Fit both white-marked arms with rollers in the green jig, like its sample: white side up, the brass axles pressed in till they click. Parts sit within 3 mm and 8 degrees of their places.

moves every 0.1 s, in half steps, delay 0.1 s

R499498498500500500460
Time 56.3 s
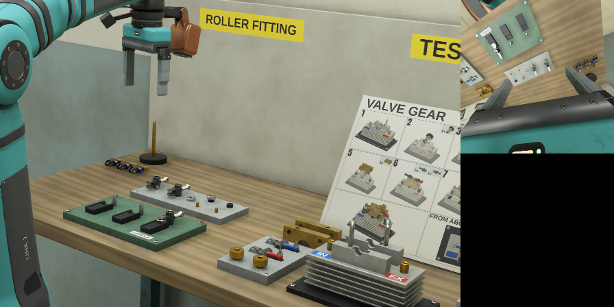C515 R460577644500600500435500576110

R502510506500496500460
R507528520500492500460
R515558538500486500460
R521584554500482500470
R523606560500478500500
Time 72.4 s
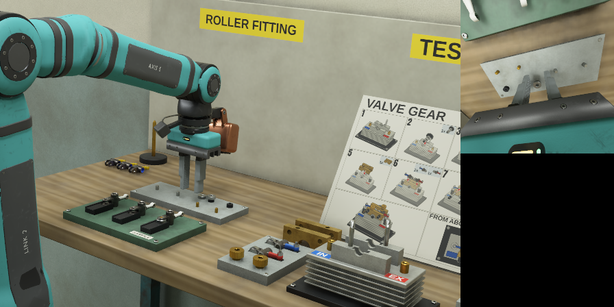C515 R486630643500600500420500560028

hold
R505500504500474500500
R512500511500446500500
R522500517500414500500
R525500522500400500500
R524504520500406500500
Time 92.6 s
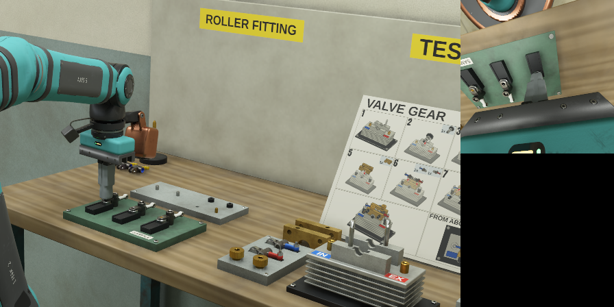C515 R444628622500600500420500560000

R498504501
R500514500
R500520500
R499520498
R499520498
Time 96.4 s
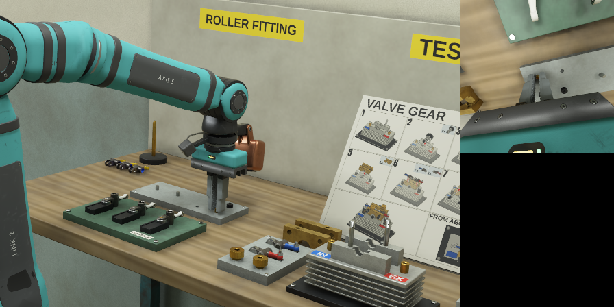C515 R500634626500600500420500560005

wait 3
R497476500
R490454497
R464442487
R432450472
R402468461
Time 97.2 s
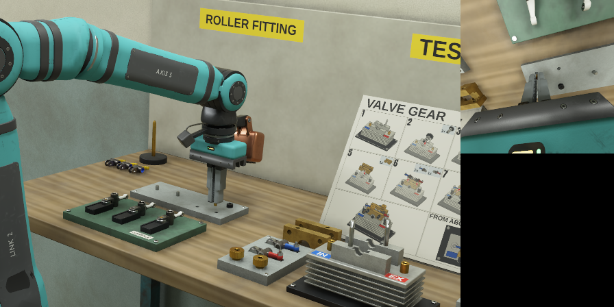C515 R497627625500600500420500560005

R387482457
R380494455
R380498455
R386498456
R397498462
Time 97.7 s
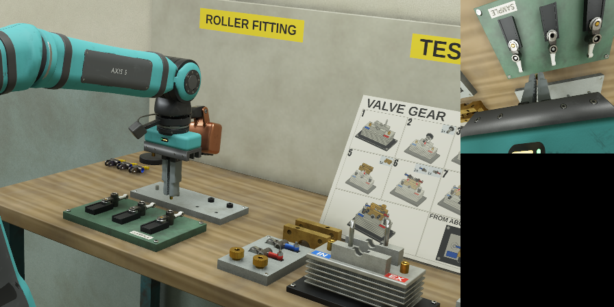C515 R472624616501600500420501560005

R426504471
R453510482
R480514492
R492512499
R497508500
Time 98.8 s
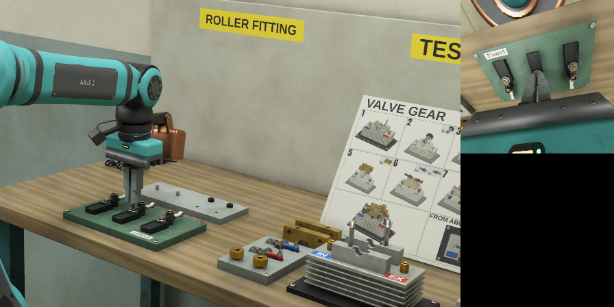C515 R459627611500600500420500560005

R500508500
R499512498
R497512500
R497510500
hold
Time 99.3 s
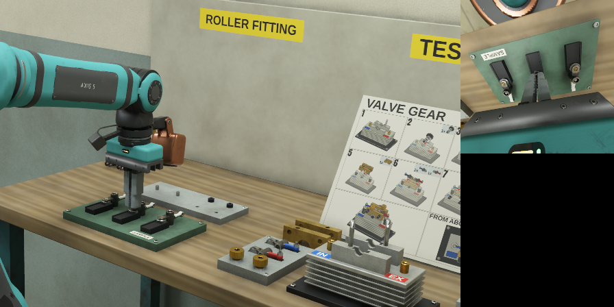C515 R459629611500600500420500560005

hold
R500500500501500502510
R500500500501500502508
hold
hold
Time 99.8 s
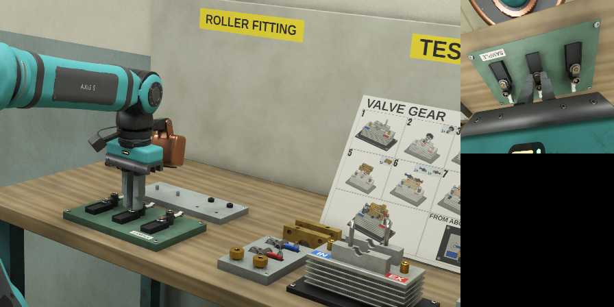C515 R459629611500600500420500560013

hold
R499494498
R499490498499500498487
R499488498
R500494500
R500504500
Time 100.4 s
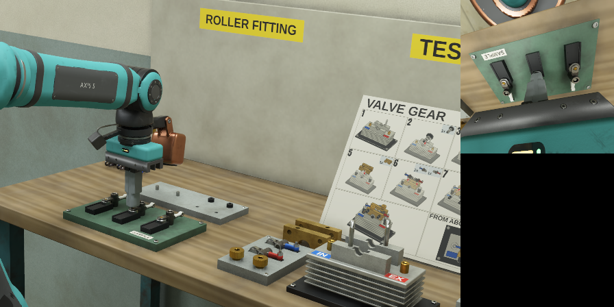C515 R459628611500600500420500560000

R500514500
R497520500
R497520500
R497520500
hold
hold
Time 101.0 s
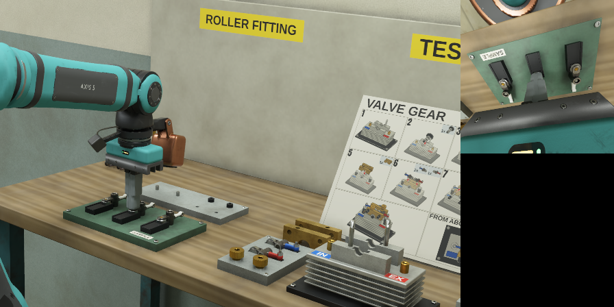C515 R459630611501600500420500560000

R499496498501500502540
R497468502501500502540
R486434512500500500540
R476410524500500500540
R470424531500500500540
R472448530500500500526
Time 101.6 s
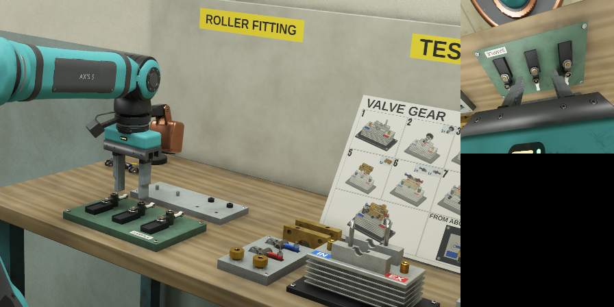C515 R456619613500600500420500560075

R479472522
R488484514
R492492506
hold
hold
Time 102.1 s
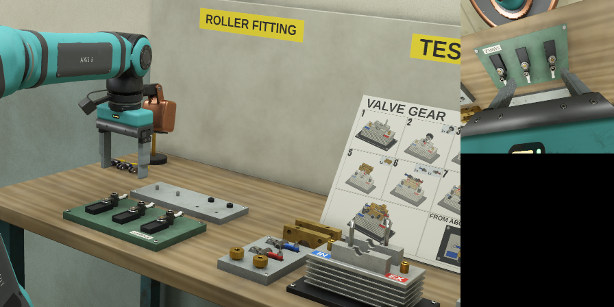C515 R453613617501600500420500560090

hold
hold
hold
hold
hold
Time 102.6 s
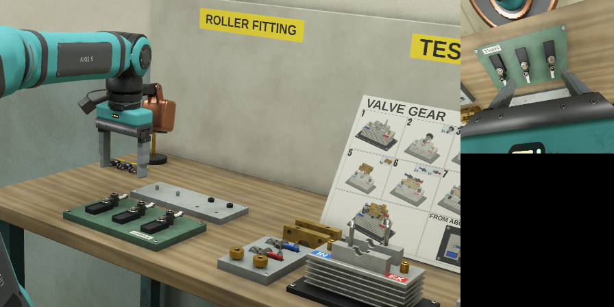C515 R453613617500600500420500560090

hold
hold
hold
hold
hold
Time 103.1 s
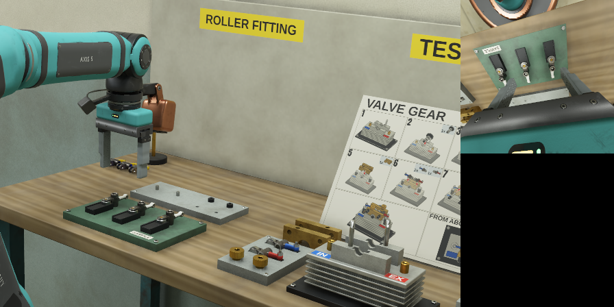C515 R453613617500600500420500560090

done
